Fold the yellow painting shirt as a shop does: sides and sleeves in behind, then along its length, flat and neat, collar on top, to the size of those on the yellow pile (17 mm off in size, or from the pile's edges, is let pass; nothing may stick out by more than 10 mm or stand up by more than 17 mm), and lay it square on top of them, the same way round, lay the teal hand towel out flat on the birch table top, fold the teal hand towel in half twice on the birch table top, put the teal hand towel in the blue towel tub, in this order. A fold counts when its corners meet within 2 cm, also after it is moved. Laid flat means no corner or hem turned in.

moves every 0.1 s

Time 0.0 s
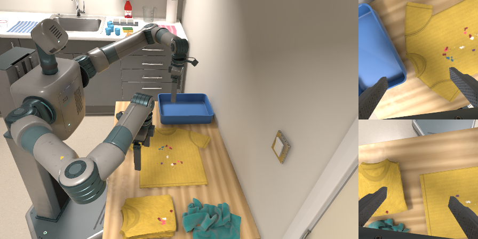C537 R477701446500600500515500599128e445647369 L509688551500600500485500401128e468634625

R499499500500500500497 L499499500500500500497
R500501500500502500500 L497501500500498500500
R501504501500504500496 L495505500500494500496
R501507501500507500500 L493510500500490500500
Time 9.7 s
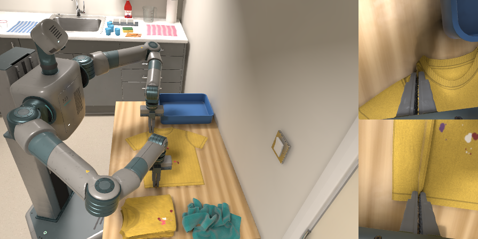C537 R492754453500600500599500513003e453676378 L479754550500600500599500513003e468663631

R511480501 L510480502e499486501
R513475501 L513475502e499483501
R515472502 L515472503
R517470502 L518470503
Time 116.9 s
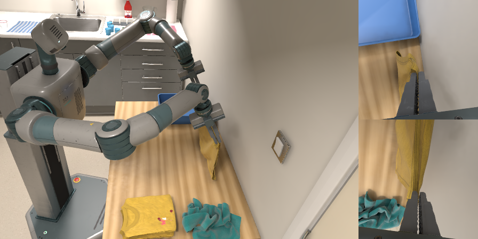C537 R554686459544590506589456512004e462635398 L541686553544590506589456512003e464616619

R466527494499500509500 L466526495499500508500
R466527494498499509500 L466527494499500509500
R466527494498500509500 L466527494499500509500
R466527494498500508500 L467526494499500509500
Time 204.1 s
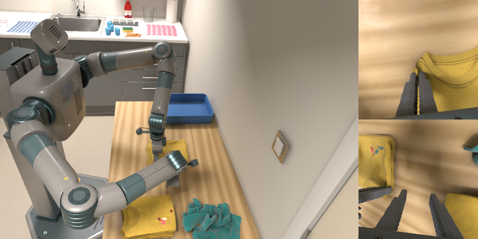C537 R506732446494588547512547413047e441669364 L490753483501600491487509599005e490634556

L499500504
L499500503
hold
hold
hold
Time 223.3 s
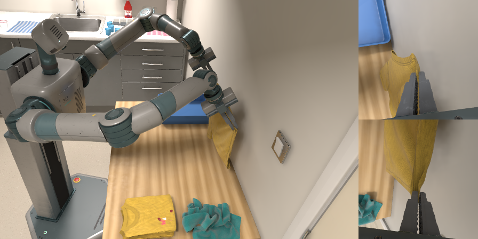C537 R570666461558581508580441511004e463629405 L559666556558581508580442511004e464612615

R488515498500500502500 L490514498500500502500
R487515497500500503500 L487515497500500503500
R485515496499500503500 L484515497500500503500
R483516496499500503500 L482516497499500503500
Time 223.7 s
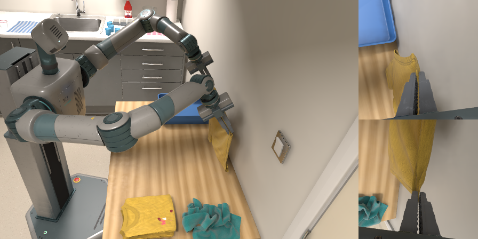C537 R566672461556583508582444511004e462631402 L556672555556583508582444511004e464614616

R480518496499500504500 L480518497499500505500e500503503
R478520496499500506500 L478520497499500506500
R476522495499500508500 L475521496499500507500
R474524495499500508500 L473523495499500508500
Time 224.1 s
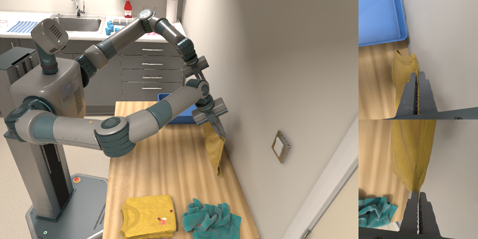C537 R559679460551586507585449511004e461633399 L549679555550586507585449511004e464615618

R471525495498500508500 L470525495499500509500
R468525494498500508500 L469526495499500509500
R467526494498500509500 L467526495499500508500
R466527494499500509500 L466526495499500508500
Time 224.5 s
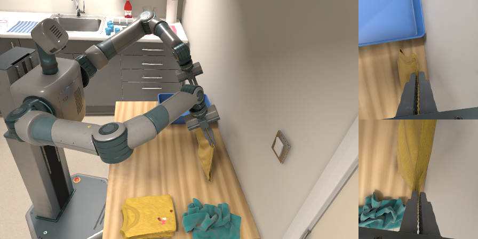C537 R549688458542590505590457512004e460635394 L539688553542591506590458512004e464618620

R466527494499500509500 L465526495499500508500e502506501
R465527493499500509500 L465527494499500509500
R466527493499500509500 L466526494499500509500
R467526494499500508500 L467526495499500509500
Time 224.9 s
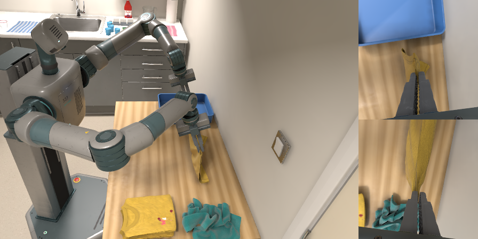C537 R537698457533594505594467512004e458638390 L527698552533594504594467512004e464620622

R468526495498500508500 L468526495499500508500
R469525495498500508500e498508493 L469525496499500507500
R470525495499500507500e498508493 L470524496499500507500
R470524495499500507500 L470524495499500507500
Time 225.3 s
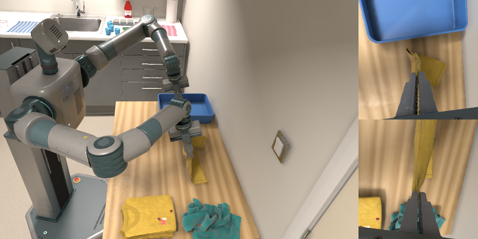C537 R527707455524597503596476513004e457641386 L517707550524597503596476513004e465623623

R470525494499500507500 L470525495499500507500
R470525494499500507500 L470525495499500507500e505509499
R470525494499499507500 L470525495499500507500e505509499
R470524495499500507500 L470524495499500507500e505509499
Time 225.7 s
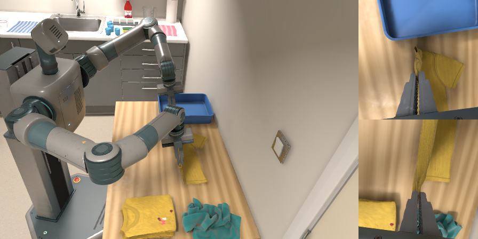C537 R517716454517599502598483513004e456645383 L507716549516599502598484513004e466626624

R470524495498500507500 L470523495499500507500e506511498
R471524495498500507500 L470523496499500507500e506511498
R471523495499500507500 L471523496499500507500
R471523495499500507500 L472523496499500507500
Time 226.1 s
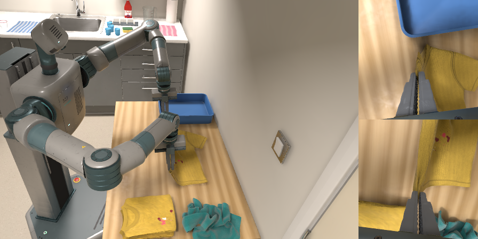C537 R507725453509600501599491513004e455649381 L497725548508600501599492513004e467630624

R472523495499500505500 L472523496499500507500
R472523495499500504500 L472522495499500506500
R472522495 L472522495500500505500
R472521495500500502500 L472522496500500505500
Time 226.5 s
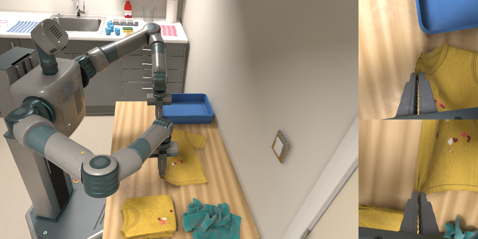C537 R497733451504600500599496513004e453653378 L487733546501600500599499513004e469634623

R472521495 L472522496500500505500e508512496
R474521495500500502500 L473521496499500505500e507512496
R475520496 L475519496499500505500e507511495
R477519496499500502500 L477518497499500505500
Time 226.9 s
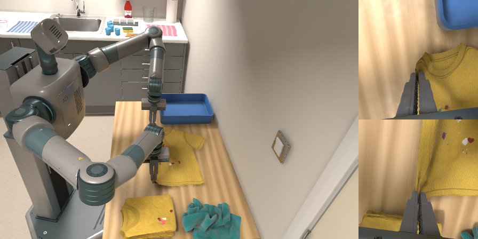C537 R488741450502600501599498513004e451657374 L478741545495600500599505513004e472638622

R480516496 L479516497499500504500e505519500
R482515497 L481515497500500503500e505525502
R483514497 L484514498500500502500
R484513498e498505497 L485513498
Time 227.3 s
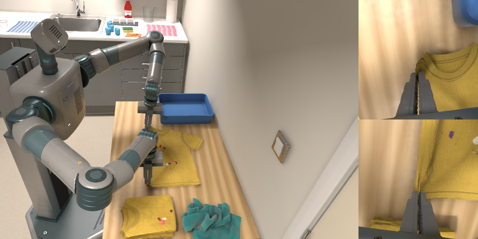C537 R482746449501600500599499513004e450661373 L472746544491600499599509513004e473645622

R486511498 L487511498
R488509498 L488510498500500501500
R492507498 L492507499
L495503500
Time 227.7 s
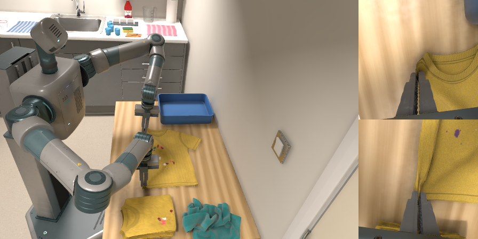C537 R478750449501600500599499513004e449662372 L468750544490600499599510513004e475648621

hold
hold
hold
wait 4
R498499499500500500510 L498499500500500501510
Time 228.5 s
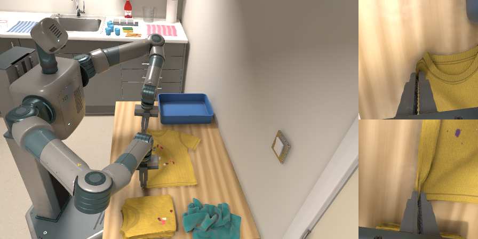C537 R478750449501600500599499513004e449662372 L468750544490599499599510513004e474648622

R496499499500500500518 L497499499500500501518
R495499499 L496499499500500502500
R495499500500500500515 L495499499500500501515
R496499500 L495499499500500501500
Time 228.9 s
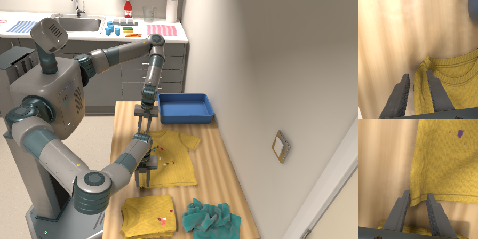C537 R477750449501600500599499513037e448662371 L467750544488599499598512513037e475648622

R495499499500500500515 L495499499499500501515
R495498499 L495498499499500502500
R496497499 L496497499
R497495500 L497495500
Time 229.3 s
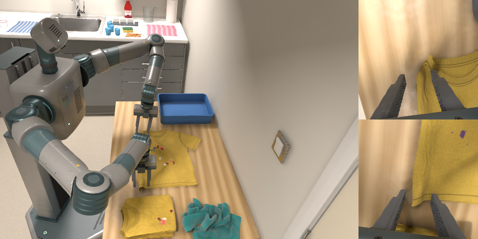C537 R475750448501600500599499513052e448662370 L465750543486599498598514513052e474649622

R499492500 L499492500
R501483501 L501483501500500499500
R505474502 L505474501501500498497
R509469504 L509469503
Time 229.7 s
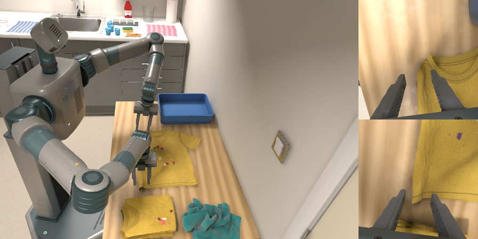C537 R476745449501600500599499513052e448659370 L466745544487599498598513513049e473646623

R512470505 L512470504501500498500
R509479504 L510480503
hold
R501497500 L500497500
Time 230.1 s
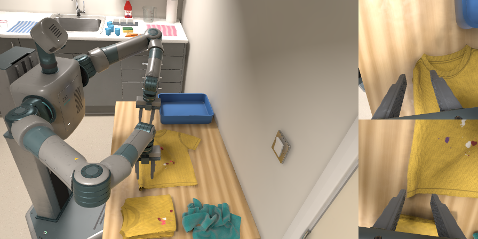C537 R479737450501600500599499513052e449655372 L470738545489599499598511513049e471641625

hold
L499498499500500499500
hold
L499499500
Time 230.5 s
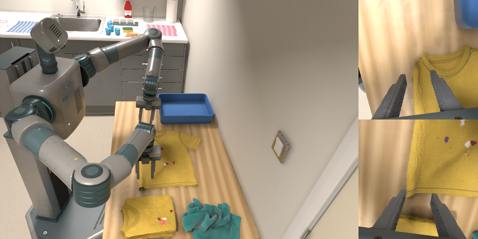C537 R480737450501600500599499513052e449655372 L470737544490599499599510513049e471641625

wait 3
R499499500
hold
hold
R520500505500500500497 L517500503500500499500e499498499
R540500509500500500496e516499521 L534500507500500498500
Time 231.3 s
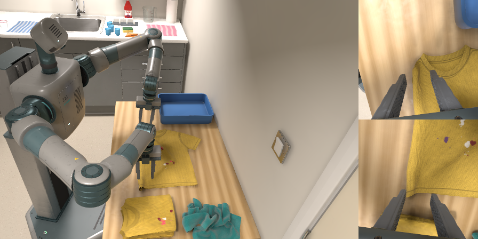C537 R481737450501600500599499513049e449655373 L471737545490599499599510513049e471641625

R553501512 L546501509501500497500
R554501513 L546502510501500497497
R550502511 L542503509501500496500
R545503510 L539503508501500496500
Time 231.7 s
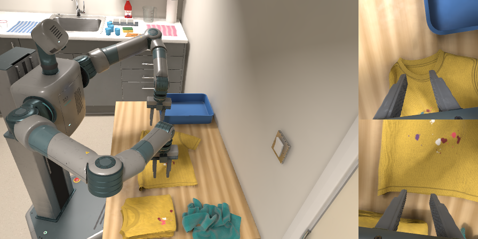C537 R500738454500600500599500513048e457656382 L487738548493600499599507513046e470642625

R540504508500499499497 L535503507501500495500
R535505507 L531504506e504502496
R529505506500500499500 L526505505500500496500e504501495
R524506505 L521506504500500496500
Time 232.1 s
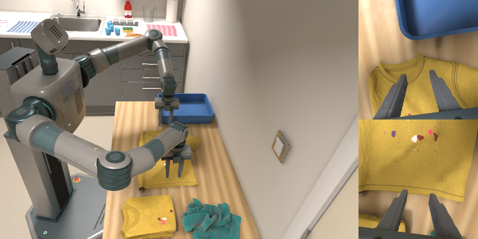C537 R513740456500600500599500514045e462658390 L498740550497600500599503513046e471643624

R518509503 L516509503
R514513502 L513513503
R511518501 L510518502
R510521501 L509521502
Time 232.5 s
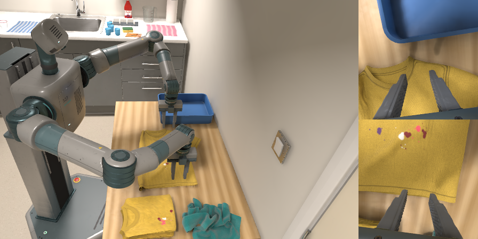C537 R519744457500600500599500513045e464661394 L504745551499600500599501513046e473645623

R507522500 L506521501
R504520500 L504520500
R502516500 L502516500
R500513500 L500512500
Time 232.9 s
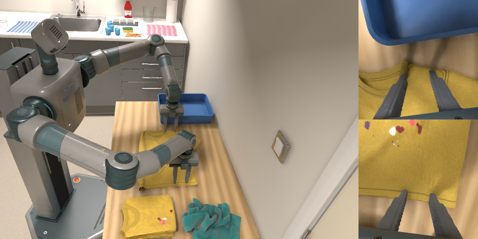C537 R521752458500600500599500513045e465666396 L506752551499600500599501513046e474649622

R499509500 L499509500
R499506500 L499506499
R499503500 L499504499501500499497
hold
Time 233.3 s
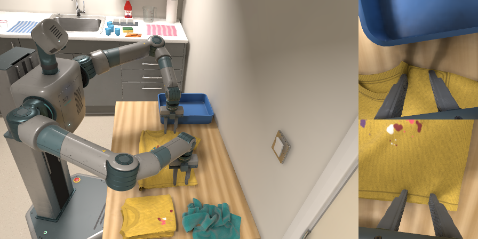C537 R521754458500600500599500513045e465667396 L506754551500600500599500513043e475651622

L499501500500500500500
hold
hold
hold
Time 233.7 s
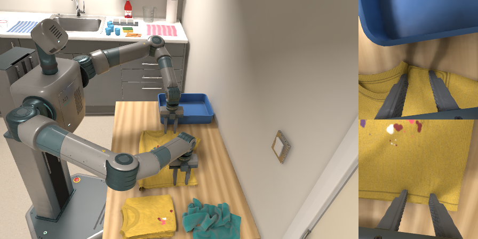C537 R521754458500600500599500513045e465667396 L506754551500600500599500513043e475651622

hold
hold
R499502499500500500494 L499501500500500500496
hold
hold
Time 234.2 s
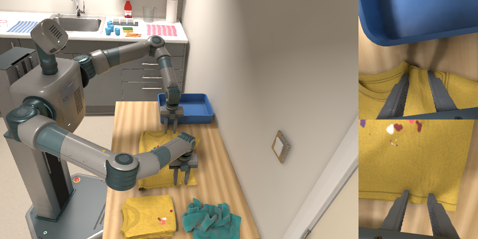C537 R521754458500600500599500513039e465667396 L506754551500600500599500513040e475651622

hold
R499501499501500500495 L499501500501500500494
hold
hold
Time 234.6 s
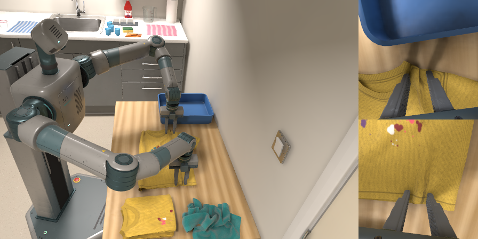C537 R521754458500600500599500513034e465667396 L506754551500600500599500513034e475651621

R498502500500500500500
R498502500500500500495 L499501500500500500495
hold
hold
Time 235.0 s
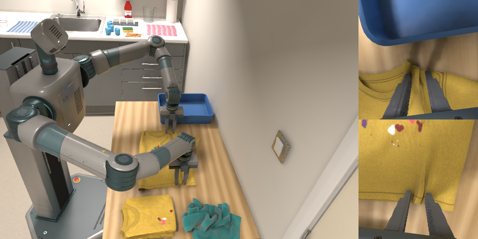C537 R521754458501600500599499513029e465667396 L506754551500600500599500513029e475651621

R499502499500500500495 L499501500500500500495
hold
hold
hold
R499502499500500500494 L499501500500500500495
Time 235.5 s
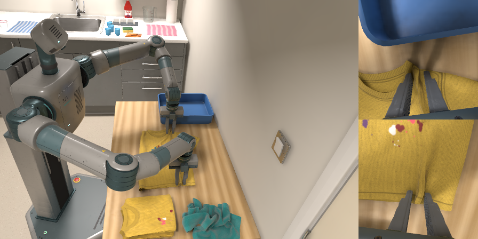C537 R521754458501600500599499514019e465667396 L506754551500600500599500513019e475651621

hold
hold
hold
R499501499500500500495 L499501500500500500495
hold
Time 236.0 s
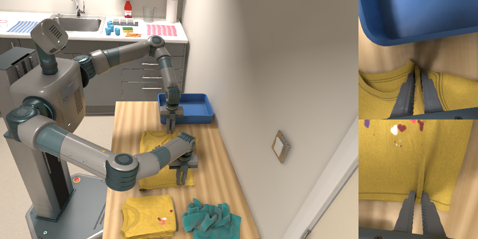C537 R521754458501600500599499514014e465667396 L506754551500600500599500513015e475651621

hold
hold
R499502500500500500495 L499501500501500500494
hold
hold
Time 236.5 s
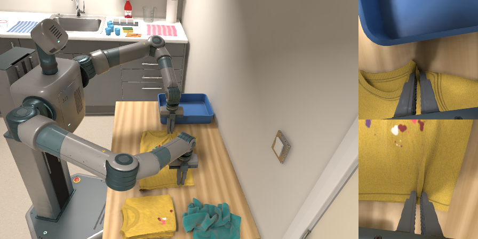C537 R521754458501600500599499514009e465667396 L506754551500600500599500513008e475651621

hold
R498502499500500500495 L499501500500500500495
R498502499500500500495
hold
hold
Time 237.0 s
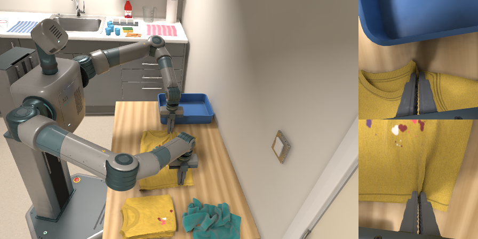C537 R521754458501600500599499514004e465667396 L506754551500600500599500513004e475651621

hold
R499502499500500500490
hold
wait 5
R495492498 L496492500
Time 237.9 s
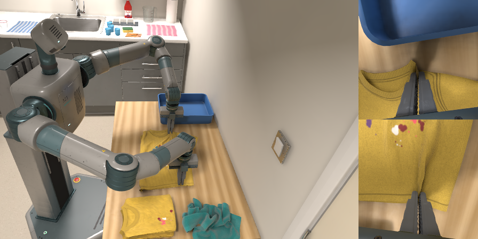C537 R521754458501600500599499514003e465667396 L506754551500600500599500513004e475651621

R491483497 L494483500e496490504
R489474496 L492474500e494484505
R488468496 L491469500
R489467496 L491467500
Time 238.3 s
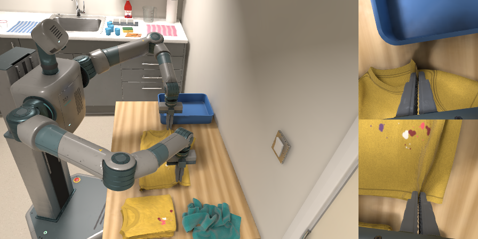C537 R518746457501600500599499514003e464663393 L504746551500600500599500513004e473646623

R491466497e496478494 L492465500
R492465497500500501500 L494464499
R493463498 L495463499
R494460498 L495461499
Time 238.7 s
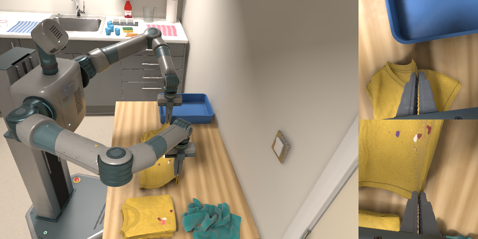C537 R516734456501600500599499514003e462655391 L502734551500600500599500513004e470641625

R495458498 L496458499e492480503
R496454499 L497454499e492477501
R496452499 L497452499e492477500
R497451499 L497451499e491478501
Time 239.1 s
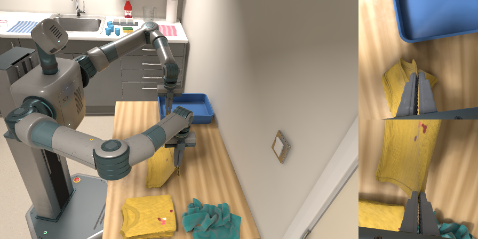C537 R515718456500600500599500514003e460647390 L501718551500600500599500513004e467633626

R498451500 L497450500e491479500
R498452500 L497451500e492479498
R498453500 L498453500
R500455500 L500455499
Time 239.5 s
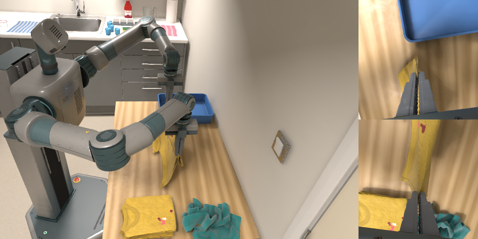C537 R514702456500600500599500514003e459638391 L501702551500600500599500513004e463626627

R503457500 L503457500
R507458500 L507458500
R511458501 L511459501e498484492
R514460502 L514460502e499484490
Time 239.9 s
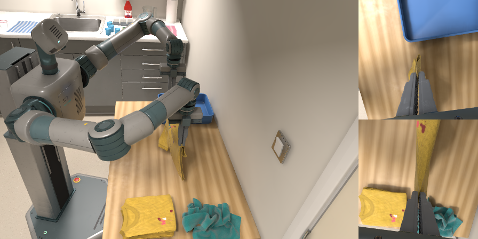C537 R517687456500600500599500514003e459631394 L504687552499600500599501513004e461620625

R516463502 L516462502e500484489
R516466502 L516466502
R516471502 L516471502
R515475502 L516475502
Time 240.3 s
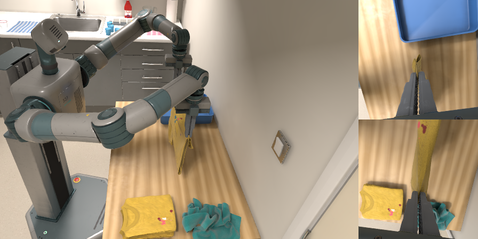C537 R523676457500600500599500514003e460626401 L510676552499600500599501513004e461615622

R515479502 L515479502
R515482502 L515481502
R515484502 L515484502
R516487502 L516486502
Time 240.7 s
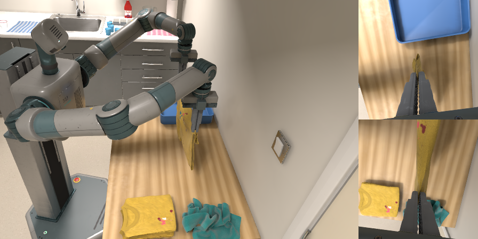C537 R529670458500600500599500514003e462623408 L515670553499600500599501513004e462614619

R515490501 L515490502
R510494501 L510493501
hold
R500498499 L500498499
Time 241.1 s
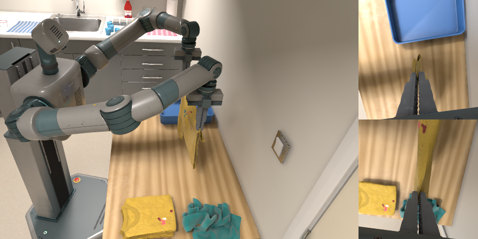C537 R533668458500600500599500514003e463622413 L519668554499600500599501513004e464613617

hold
hold
hold
hold
